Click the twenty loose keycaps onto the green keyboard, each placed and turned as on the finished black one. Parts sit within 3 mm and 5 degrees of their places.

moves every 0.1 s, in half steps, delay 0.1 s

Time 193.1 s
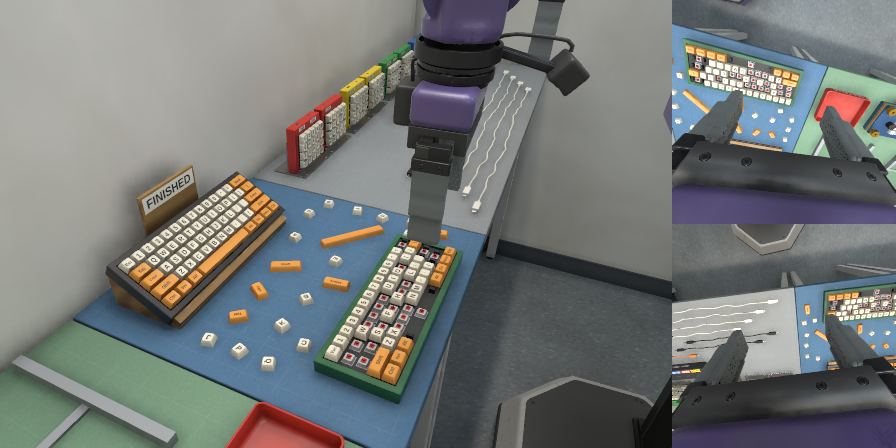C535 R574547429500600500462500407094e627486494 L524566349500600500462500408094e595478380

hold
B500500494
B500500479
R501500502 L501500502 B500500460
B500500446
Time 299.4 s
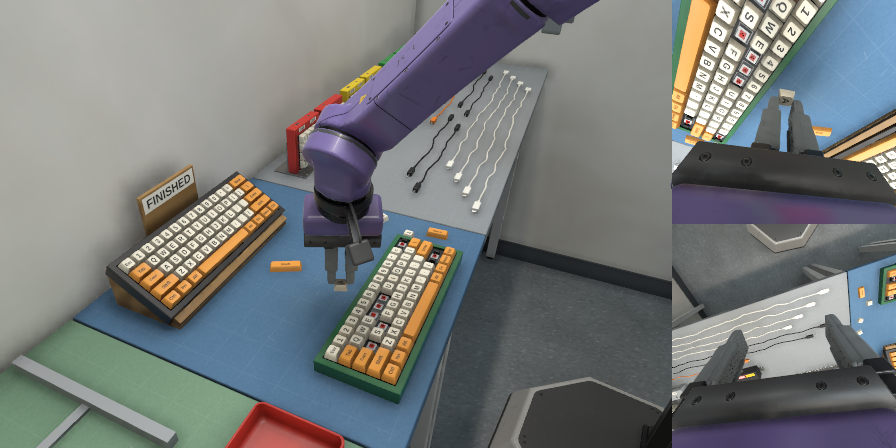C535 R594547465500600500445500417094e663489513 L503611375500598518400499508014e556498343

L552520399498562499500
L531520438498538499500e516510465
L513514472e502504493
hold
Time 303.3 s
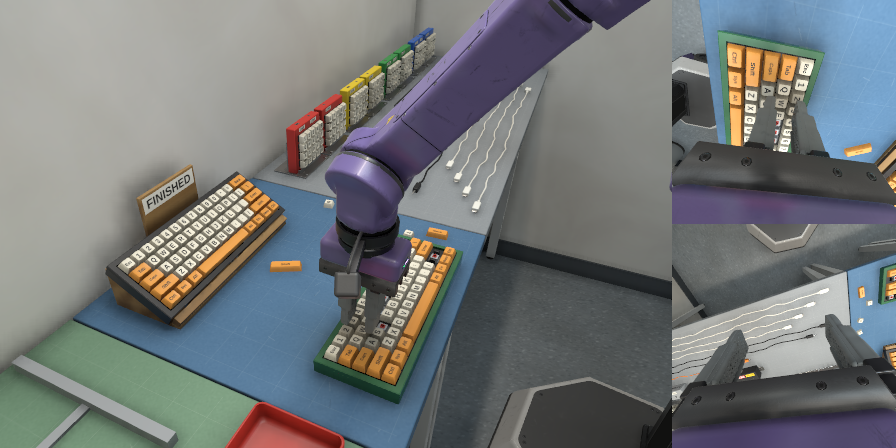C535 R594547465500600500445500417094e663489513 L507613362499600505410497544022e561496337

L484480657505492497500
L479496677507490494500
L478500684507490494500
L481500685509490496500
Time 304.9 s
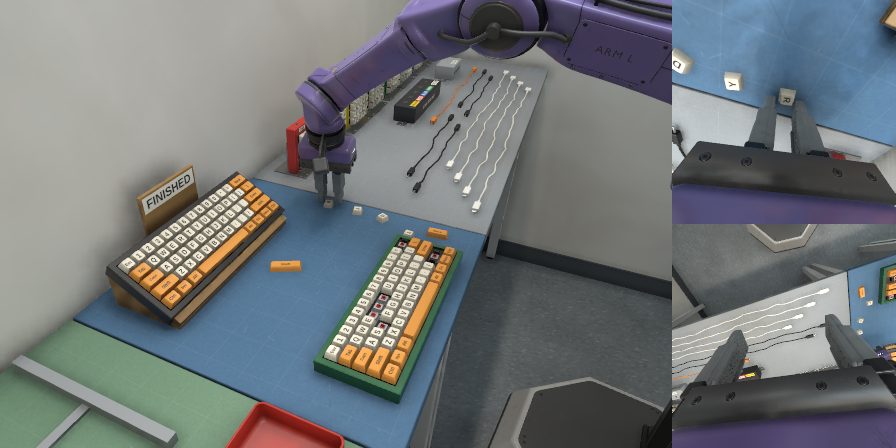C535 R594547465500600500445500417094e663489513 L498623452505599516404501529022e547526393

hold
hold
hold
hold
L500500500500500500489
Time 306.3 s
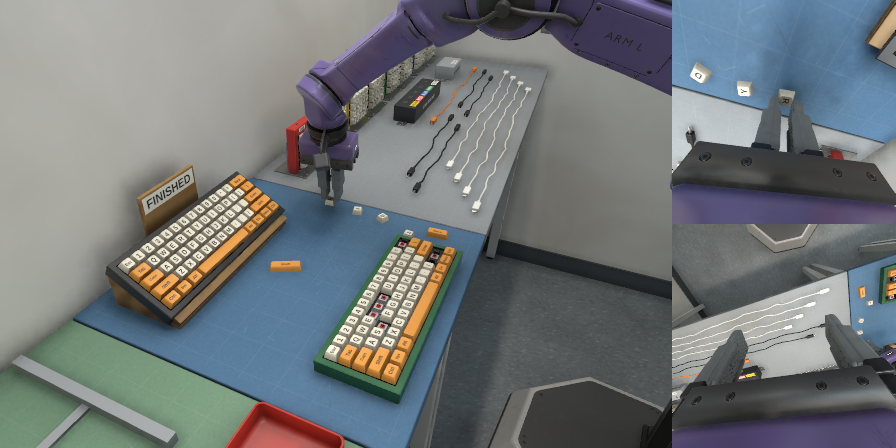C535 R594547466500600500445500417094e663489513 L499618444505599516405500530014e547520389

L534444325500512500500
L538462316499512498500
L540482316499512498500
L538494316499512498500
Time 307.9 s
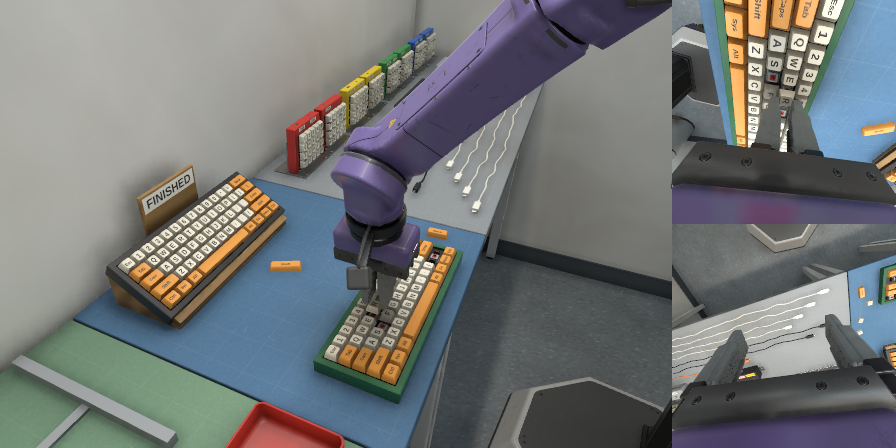C535 R594547465500600500445500417094e663489513 L514615371508598516410500545014e560500333

L500516500500502500500
L499518498
L499512498
L499506498
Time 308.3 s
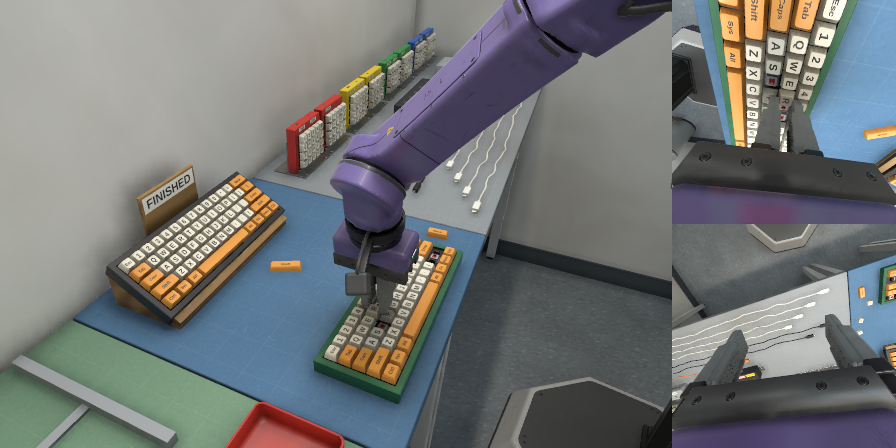C535 R594547465500600500445500417094e663489513 L514617371508598516411500546014e558501334

hold
hold
L500502500500500500508
hold
hold
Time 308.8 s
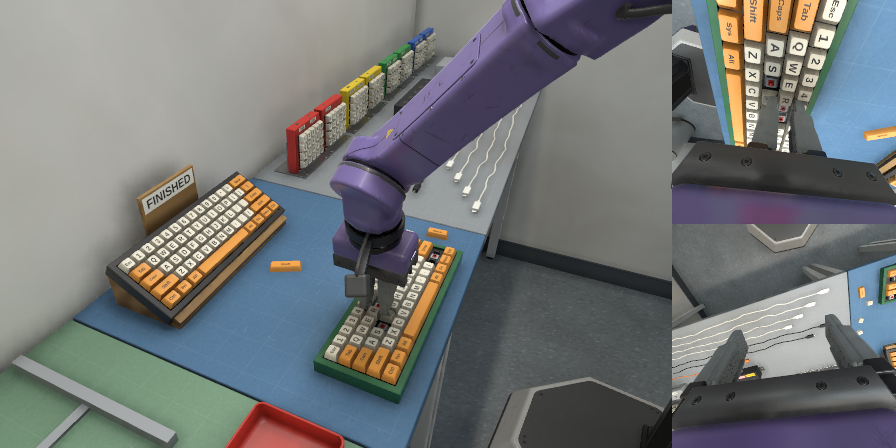C535 R594547465500600500445500417094e663489513 L514617371508598516411500545022e558501334

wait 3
L498496501493500506500
L492492502486498510500
L480492503483498515500
L472498505484500517500
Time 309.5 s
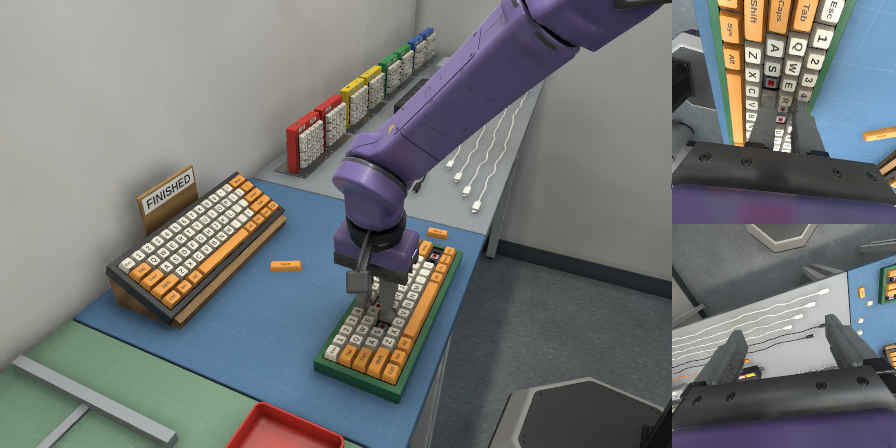C535 R594547465500600500445500417094e663489513 L513617371505599512411499545022e558499337

L478504504
L488510503
L496518501499500502500
L500522500
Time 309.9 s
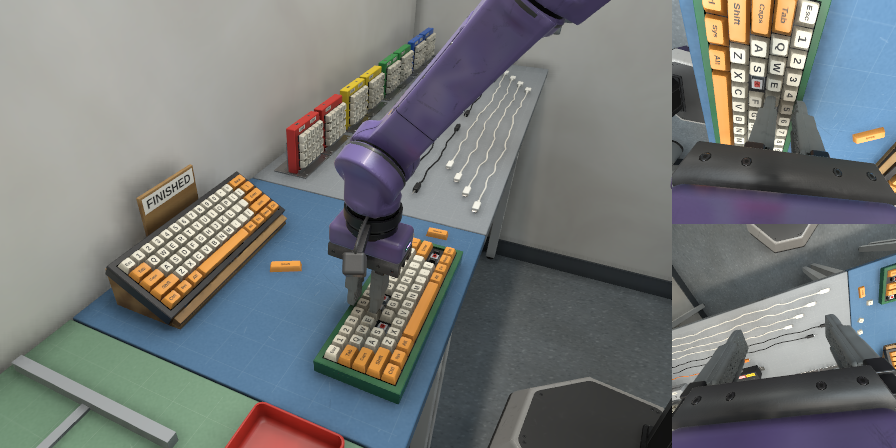C535 R594547465500600500445500417094e663489513 L510617372498600505411496545022e557497344

L500524500
hold
hold
hold
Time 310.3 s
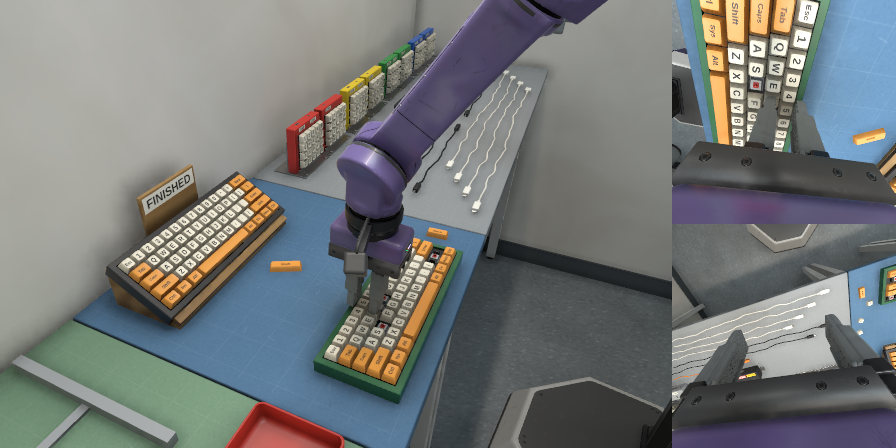C535 R595547465499600500445500417094e663489513 L510618372497600504411496546022e556497346

hold
L501494502
L503470512504502499500
L511452551505508497500
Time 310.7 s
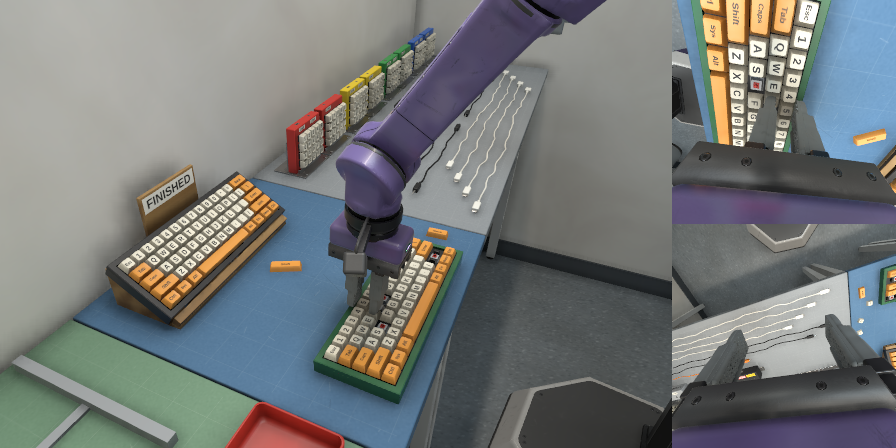C535 R595547465500600500445500417094e663489513 L510617372498600504411496546022e556497346

L523446595507516496500
L536460642507526494500
L539480670506530492500
L538496682508534490500
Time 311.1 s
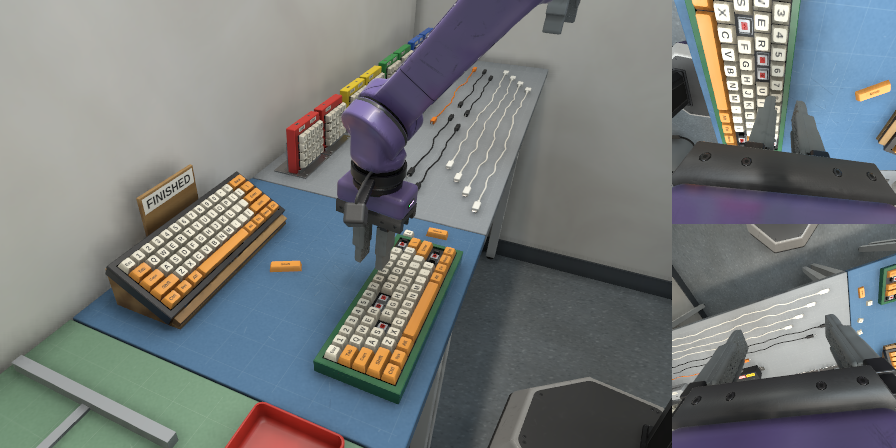C535 R595547465500600500445500417094e663489513 L513610386500600507415496553022e559493349

L539502686507534488500
L540510682508534490500
L540524674508532490500
L533552638506524492500
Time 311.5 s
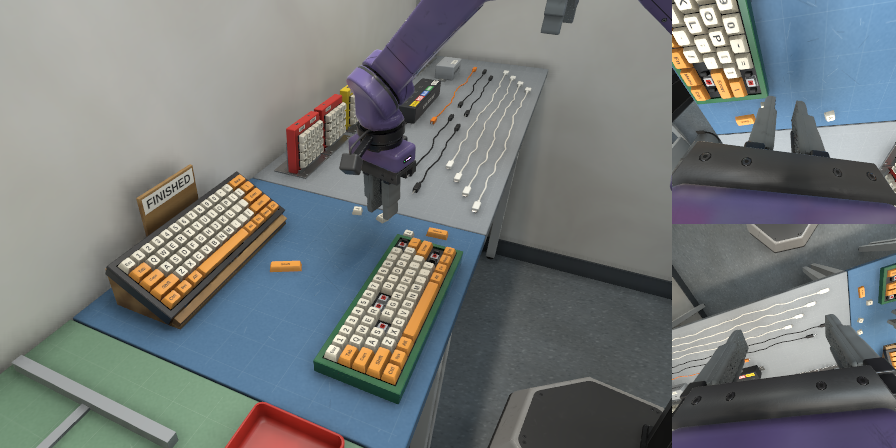C535 R594547465500600500445500417094e663489513 L520610422509599509429500571022e554497365

L523574593505516495500
L510572545503508497500
L502554516
hold
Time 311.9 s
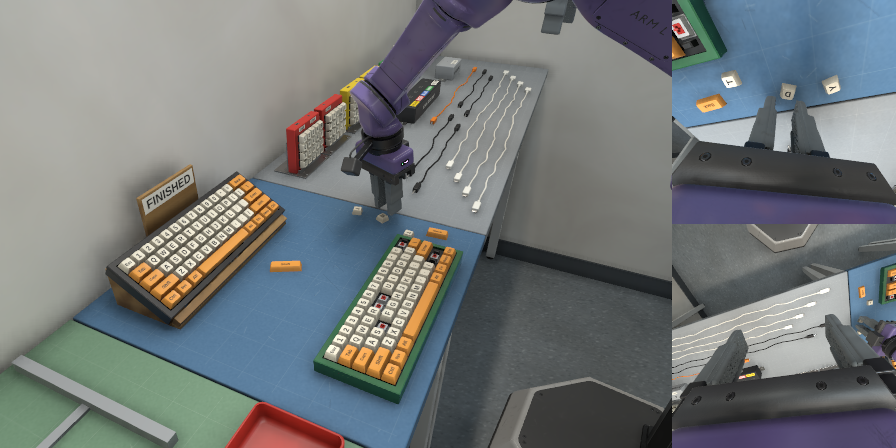C535 R594547465500600500445500417094e663489513 L524621438514599510437501578022e549509379

L500510500
L500502500
hold
hold
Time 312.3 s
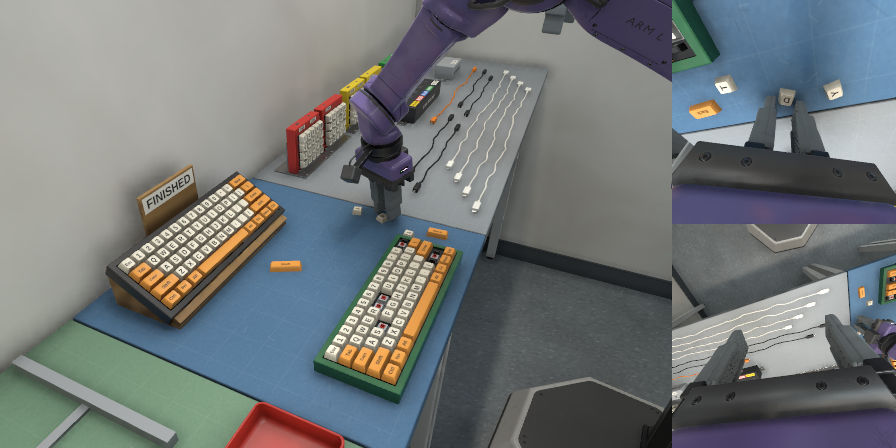C535 R594547465500600500445500417094e663489513 L524624438513599511437500578022e548511380

hold
hold
L500498500500500500489
hold
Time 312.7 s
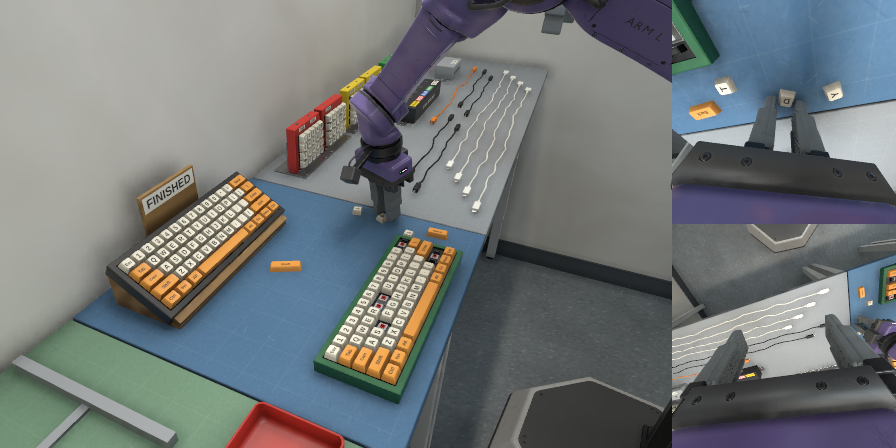C535 R594547465500600500445500417094e663489513 L524624438513599511437500578022e548511380

L500500500
hold
L499496498
L499490498
L499476488500490500500
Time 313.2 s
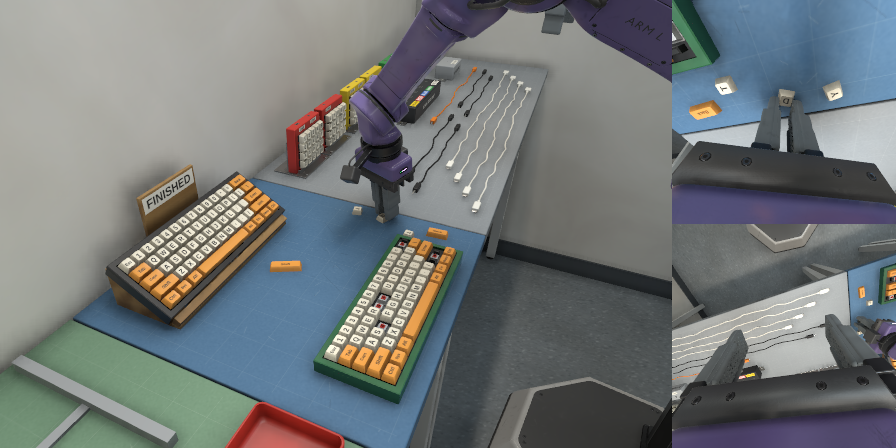C535 R594547465500600500445500417094e663489513 L524623438513599511437500578014e548511380

L497462472500476500500
L490450440500450500500
L483448405500422500500
L479456373500396500500
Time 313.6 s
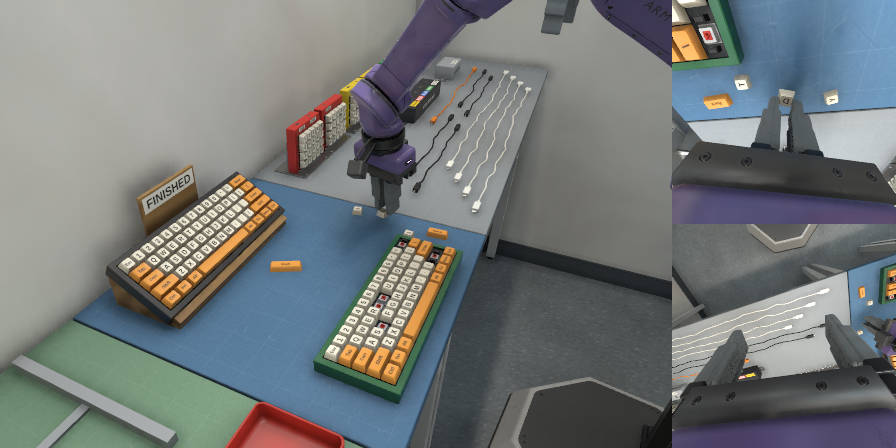C535 R594547465500600500445500417094e663489513 L523617431511599513423500564014e550505376

L476472353499380498500
L473486342499374498500
L471496336499372498500
L470500334500372500500
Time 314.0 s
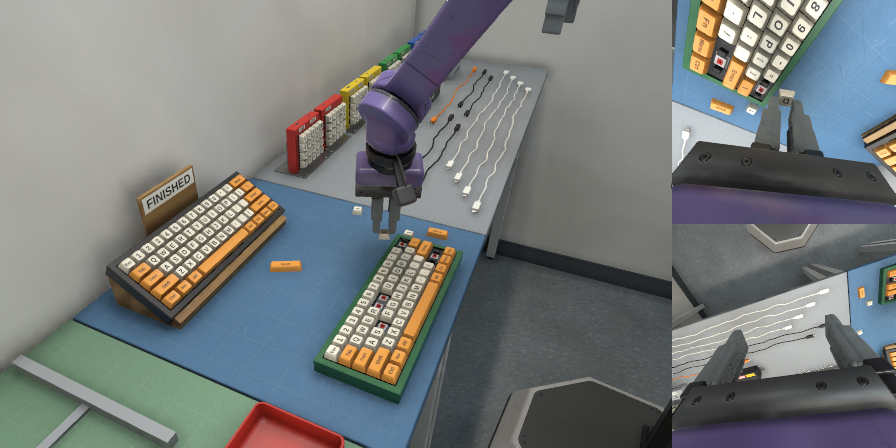C535 R594547465500600500445500417094e663489513 L519612406500598518400500497014e558492363

L472500332498372501500
L476504339498380501500
L480508356498396499500
L485516390498420501500
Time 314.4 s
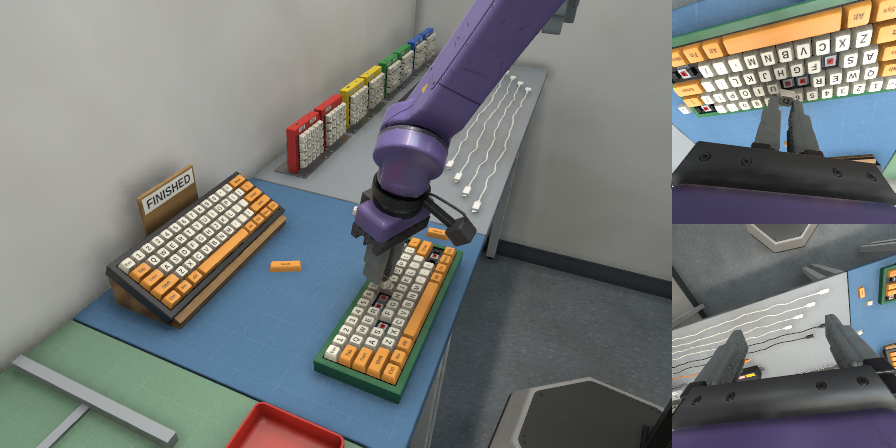C535 R594547465500600500445500417094e663489513 L515612380489598514425501434014e564487357

L490518430498450501500
L495516464498474501500
hold
hold
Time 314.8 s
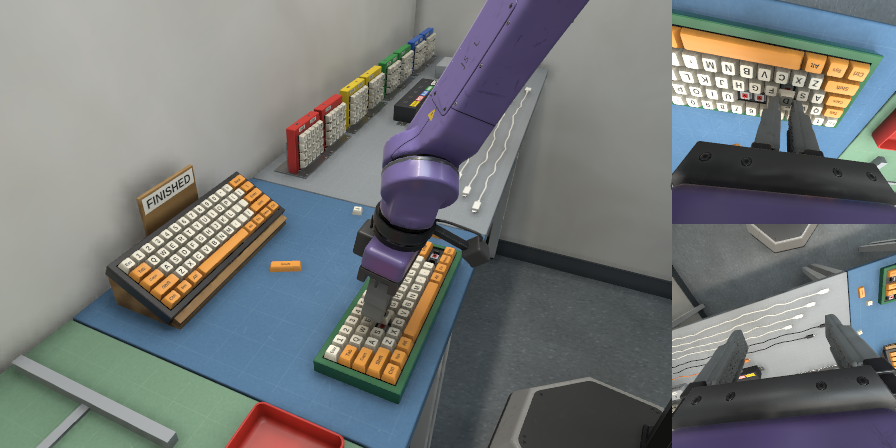C535 R594547465500600500445500417094e663489513 L513615365484598508455500411014e563487356

hold
hold
hold
L498508501
L498516501
